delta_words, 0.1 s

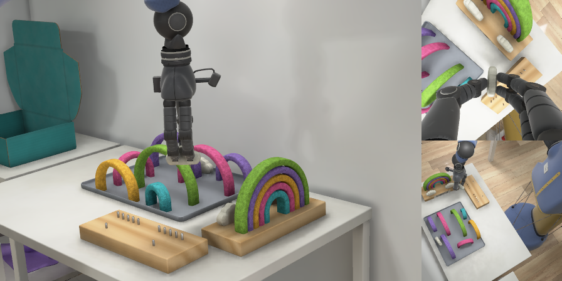R -80 410 1384, 1 100 1, -9 1 -100, 15, tips 0 -19 176, 15 19 178, -15 19 178. Camera 1389, -2 27 96, 100 6 0

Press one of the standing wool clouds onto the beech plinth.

R left 15 down 1 near 36 cw 9 close 15t500503499i500497499m500497499
